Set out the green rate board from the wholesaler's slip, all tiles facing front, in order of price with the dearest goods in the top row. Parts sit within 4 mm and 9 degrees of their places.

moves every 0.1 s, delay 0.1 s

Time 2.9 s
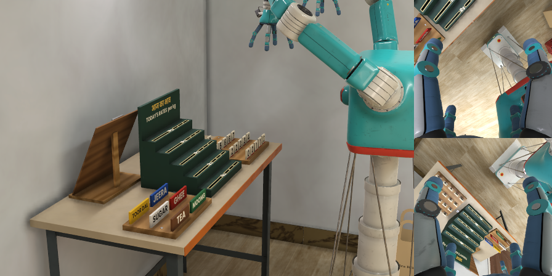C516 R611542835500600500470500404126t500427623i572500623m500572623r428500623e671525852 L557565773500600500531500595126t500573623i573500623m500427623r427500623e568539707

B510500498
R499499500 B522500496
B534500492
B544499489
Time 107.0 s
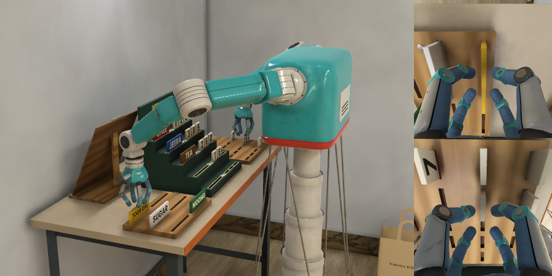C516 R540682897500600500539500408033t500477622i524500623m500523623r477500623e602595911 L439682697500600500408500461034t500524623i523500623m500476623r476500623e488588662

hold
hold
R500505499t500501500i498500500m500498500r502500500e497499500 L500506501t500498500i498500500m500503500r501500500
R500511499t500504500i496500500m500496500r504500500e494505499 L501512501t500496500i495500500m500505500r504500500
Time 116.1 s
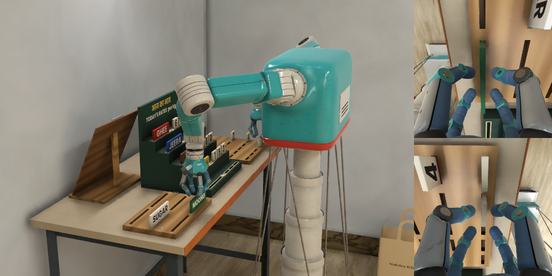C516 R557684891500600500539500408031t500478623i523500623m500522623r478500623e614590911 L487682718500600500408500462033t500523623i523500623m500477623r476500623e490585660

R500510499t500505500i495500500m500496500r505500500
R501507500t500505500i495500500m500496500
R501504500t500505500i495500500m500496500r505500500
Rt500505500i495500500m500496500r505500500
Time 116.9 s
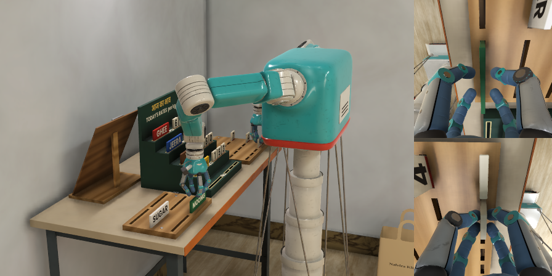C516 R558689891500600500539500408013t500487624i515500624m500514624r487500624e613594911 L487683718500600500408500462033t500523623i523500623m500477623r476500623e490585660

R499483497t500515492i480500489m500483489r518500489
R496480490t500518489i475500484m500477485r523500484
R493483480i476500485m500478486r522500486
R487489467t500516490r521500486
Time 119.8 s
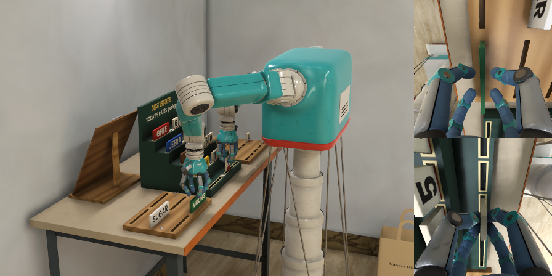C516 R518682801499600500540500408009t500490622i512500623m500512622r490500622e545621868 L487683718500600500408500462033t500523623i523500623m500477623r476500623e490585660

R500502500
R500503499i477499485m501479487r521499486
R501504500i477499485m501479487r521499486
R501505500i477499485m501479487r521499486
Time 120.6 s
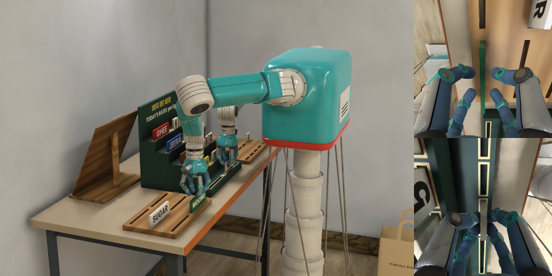C516 R518686802499600500540500408009t500490622i512500623m500512622r490500622e546623868 L487683718500600500408500462033t500523623i523500623m500477623r476500623e490585660

Ri477499485m502479487r521499486
Ri477499485m502479487r521499486
Ri477499485m502479487r521499486
Rt500514492i479499487m502481489r519499488
Rt500507497i490499495m501491496r509499496
Rt500499500i501500500m500501500r499500500
Rt500498500i502500500m500502500r498500500
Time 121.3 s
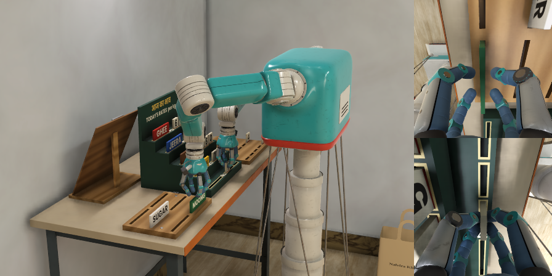C516 R518687802499600500540500408009t500490623i512500623m500512622r489500622e546624867 L487683718500600500408500462033t500523623i523500623m500477623r476500623e490585660

Rt500497499i502500499m500503499r497500499
Rt500497499i503500499m500503499r497500499
Rt500490500i509500500m500510500r490500500
Rt500490501i510500501m500510501r490500501
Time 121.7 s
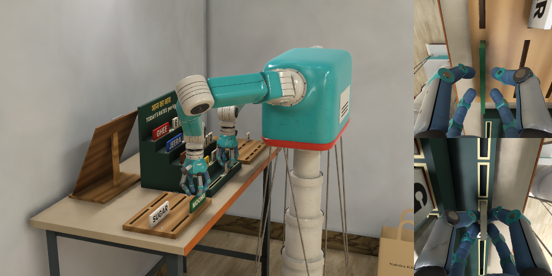C516 R518687802500600500540500408016t500486622i515500622m500515622r486500622e546624867 L487683718500600500408500462033t500523623i523500623m500477623r476500623e490585660

Rt500493501i506500501m500506501r493500501
Rt500498500
hold
R501493500
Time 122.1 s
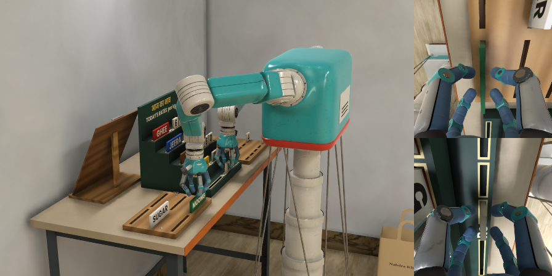C516 R518687802500600500540500408033t500477623i523500623m500524623r477500623e546624867 L487683718500600500408500462033t500523623i523500623m500477623r476500623e490585660

R501484501
R503479506
R506479513
R512485526
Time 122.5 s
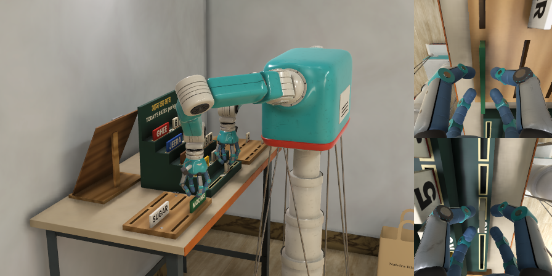C516 R518682803499600500540500408033t500477623i523500623m500524623r477500623e546621869 L487683718500600500408500462033t500523623i523500623m500477623r476500623e490585660

R518493538
R522498546
R523500549
R523501550e538487540
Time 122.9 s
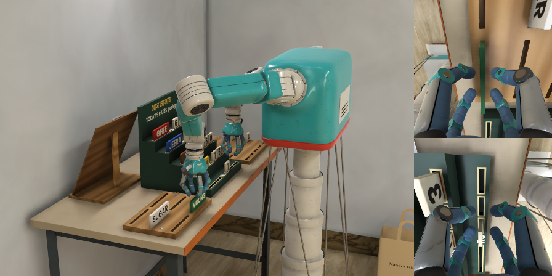C516 R525678818499600500540500408033t500477623i523500623m500524623r477500623e555618883 L487683718500600500408500462033t500523623i523500623m500477623r476500623e490585660

R522500550
R522500550
R522501550500501499500
R522501551
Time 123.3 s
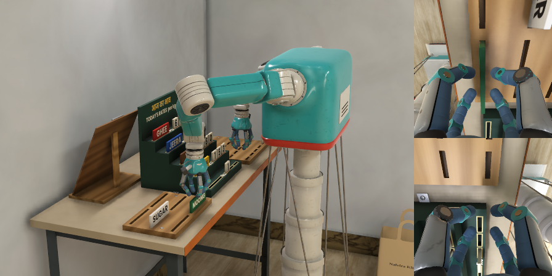C516 R535679839499600499540500408033t500477623i523500623m500524623r477500623e573612899 L487683718500600500408500462033t500523623i523500623m500477623r476500623e490585660

R522500551
R522500550e544474517
R522501550
R522501551
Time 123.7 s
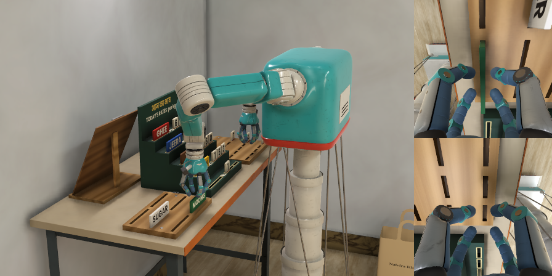C516 R545680861500600499539499408033t500477623i523500623m500524623r477500623e593602909 L487682718500600500408500462033t500523623i523500623m500477623r476500623e490585660

R522500551
R521500550
R521501550
R520501548501500500500
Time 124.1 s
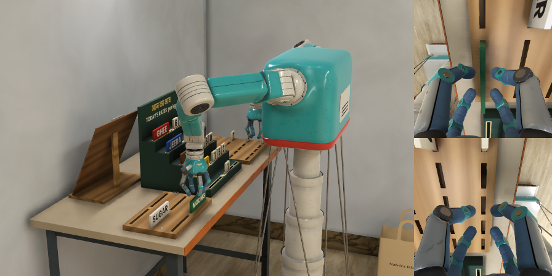C516 R554680882500600499539499408033t500477623i523500623m500524623r477500623e611592911 L488682718500600500408500462033t500523623i523500623m500477623r476500623e490585660

R519502545
R515503535
R510503523
R506502512
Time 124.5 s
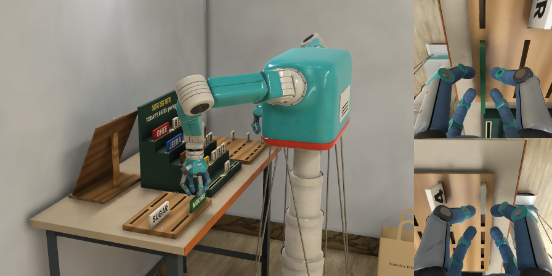C516 R562682901500600500539500408033t500477623i523500623m500524623r477500623e620586911 L488682718500600500408500462033t500523623i523500623m500477623r476500623e490585660

hold
hold
hold
hold
R500499500
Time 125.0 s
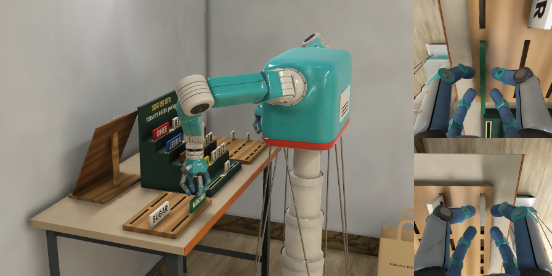C516 R563682904500600500539500408033t500477623i523500623m500524623r477500623e621586910 L487682718500600500408500462033t500523623i523500623m500477623r476500623e490585660

hold
R499499499
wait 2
R501499500
Rt500501500i498500499m500499500r501500500
R501504500t500504500i495500499m500496500r504500500
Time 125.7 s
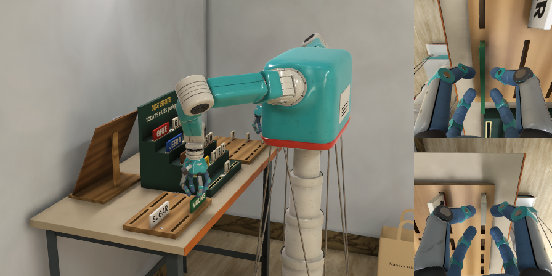C516 R563682904500600500539500408033t500477623i523500623m500524623r477500623e621586910 L487682718500600500408500462033t500523623i523500623m500477623r476500623e490585660

R501510500t500504500i495500500
R501513500t500504500m500496500r504500500
R501512500t500504500i496500500m500496500r504500500
R500508500t500504500i495500500m500496500r504500500e495503501 Le500499500
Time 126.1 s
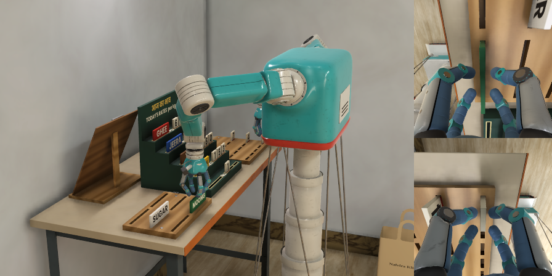C516 R563686904500600500539500408026t500481623i519500623m500520623r481500623e620588911 L487683718500600500408500462033t500523623i523500623m500477623r476500623e490585660

R500504500t500504500i495500500m500496500r505500500
R500501500t500504500i495500500m500496500r505500500
Rt500504500i495500500m500496500r505500500
Rt500499500i499500500m500495500r505500500
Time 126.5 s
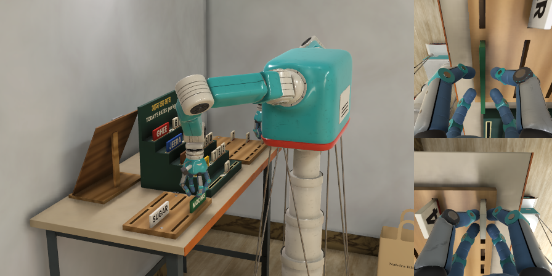C516 R563689904500600500539500408016t500486623i514500623m500516623r486500623e618590911 L487683718500600500408500462033t500523623i523500623m500477623r476500623e490585660

Rt500499500m500495500r500500499
R500493499t500505497i492500496m500494497r507500496
R500485498t500513494i483500491m500487492r516500491
R497481491t500517491i476500485m500479486r523500486
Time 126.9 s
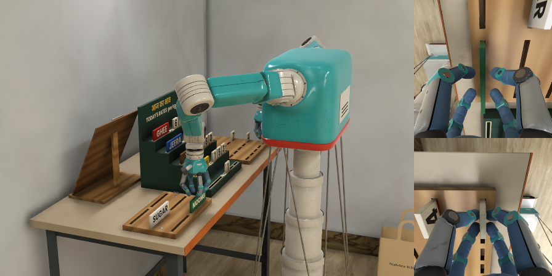C516 R563688904500600500539500408013t500486623i513500623m500513624r487500623e618589911 L487683718500600500408500462033t500523623i523500623m500477623r476500623e490585660

R494482482t500516491i476500485m500479486r523500485
R488487470
R484493459
R481497452
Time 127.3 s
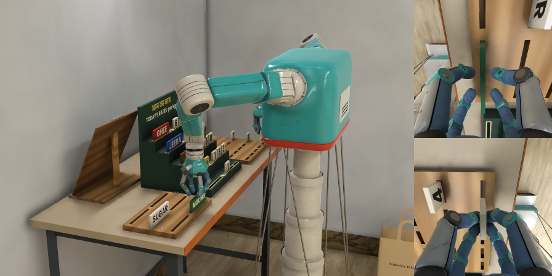C516 R560682897500600500539500408009t500489622i511500623m500512622r489500622e618587911 L488682718500600500408500462033t500523623i523500623m500477623r476500623e490585660

R480497450
R480497449e466521499
R481498449e461521496
R481498449
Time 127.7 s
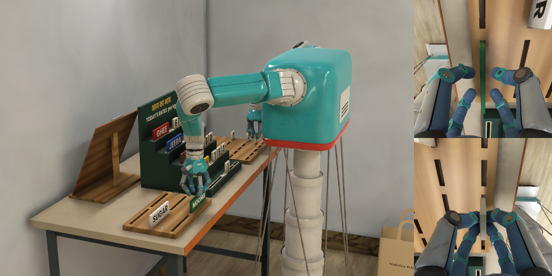C516 R551681876500600500539500408009t500489622i511500623m500512622r489500622e606596911 L487682718500600500408500462033t500523623i523500623m500477623r476500623e490585660

R481498449
R480497450
R480497450
R480498450e454522476
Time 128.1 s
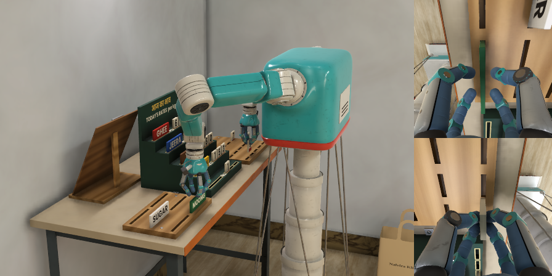C516 R542680854500600500539500408009t500489622i511500623m500512622r489500622e587606907 L487683718500600500408500462033t500523623i523500623m500477623r476500623e490585660

R480498450e454519472
R479498450e455516468
R479499450e458515465
R479501454e463513464
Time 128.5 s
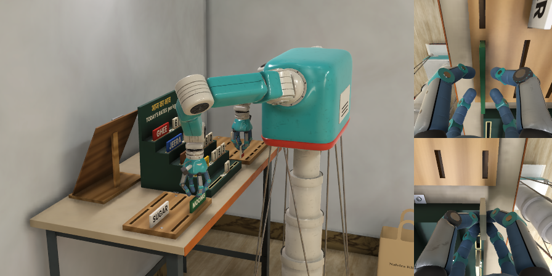C516 R533680833500600500539500408009t500489622i511500623m500512622r489500622e567615895 L487682718500600500408500462033t500523623i523500623m500477623r476500623e490585660

R480503458
R484503468
R489502479
R493500490i477499485r522499486
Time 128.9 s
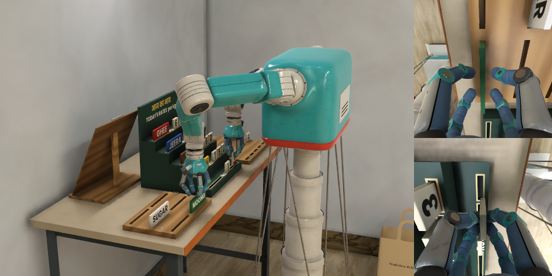C516 R524682815500600500539500408009t500489622i511500623m500512622r489500622e554620881 L487683718500600500408500462033t500523623i523500623m500477623r476500623e490585660

R497499496i477499485r522499486
R500499499i477499485r522499486
Ri477499485r522499486
Ri477499485r522499486
